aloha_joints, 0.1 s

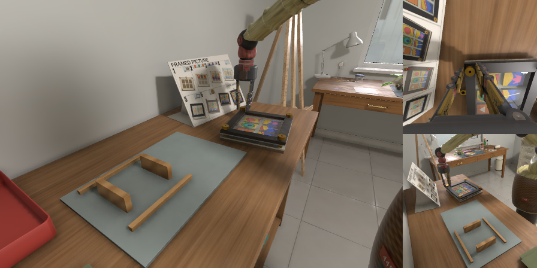R joints 49 53 18 48 0 62 -129, 545 -601 910, -1 1 -100, -98 19 1, 32. Torso joints 247. Base. Camera 490 336 1218, 24 -86 -44, -97 -26 -1
[0.863, 0.920, 0.308, 0.832, 0.001, 1.084, -2.243, 0.24, 0.247, 0.000, 0.000, 0.000]

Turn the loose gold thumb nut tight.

[0.862, 0.921, 0.307, 0.832, -0.004, 1.083, -2.669, 0.15, 0.247, 0.000, 0.000, 0.000]
